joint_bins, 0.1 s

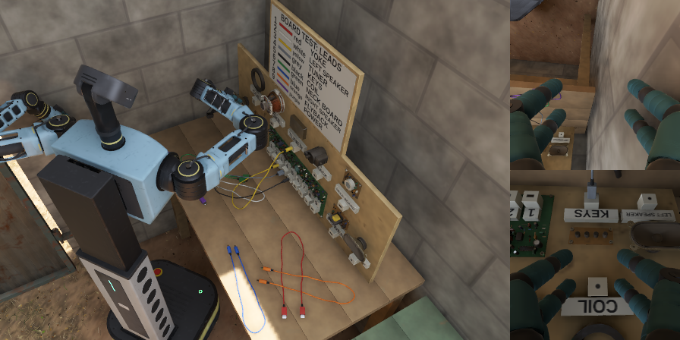R joints 89 23 -92 92 44 -98 11, 600 -131 229, 59 -41 -70, 57 82 0, 44, tips 19 -30 131, 19 30 131, -19 30 131, -19 -30 131. L joints 83 147 -90 138 111 -61 -135, 243 435 197, 42 -23 -88, 49 87 1, 65, tips 19 40 131, 19 -41 131, -19 -41 131, -19 42 131. Torso joints 713. Base. Camera -553 -729 1318, 60 28 -75, 42 -91 0

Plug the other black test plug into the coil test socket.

123 130 133 132 138 129 127 101 128 128 128 128 128 128 128 128 128 128 128 128 128 128 128 128 128 128 128 149 128 128 128 128 128 128 128 128 128 128 128 128 128 128 128 128
